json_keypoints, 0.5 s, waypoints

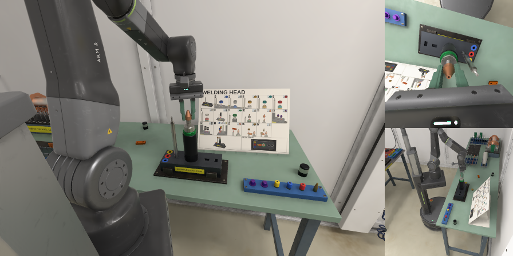R 333 -251 246, 0 0 -100, 12 99 0, 24. Base. Camera -247 -154 504, 87 -16 -46, -22 -97 -6
{"arm": {"points": [333.3, -250.6, 365.8, 330.4, -272.6, 245.9, 335.5, -229.2, 245.8]}, "base": [0.0, 0.0, 0.000]}

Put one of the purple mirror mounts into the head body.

{"arm": {"points": [332.4, -250.3, 377.7, 328.4, -279.6, 257.8, 335.8, -221.4, 257.7]}, "base": [0.1, 0.1, 0.000]}
